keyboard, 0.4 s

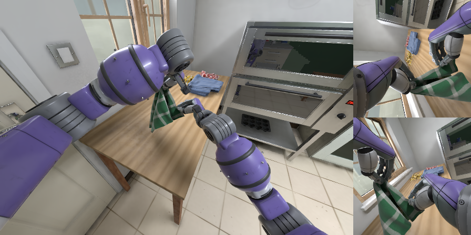R 12 303 423, -76 46 46, 43 -17 88, 0, tips 16 46 121, 20 59 125, 4 54 124, -13 53 122. L -46 216 449, -58 73 37, -58 -4 -81, 0, tips 16 -44 121, 20 -58 125, 4 -58 125, -13 -53 122. Base. Head 0 40. Camera 1315, 0 64 77, 100 0 0

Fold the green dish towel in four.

R> a4 f5 w1 i2 j4 L> r1 s1 i2 j4
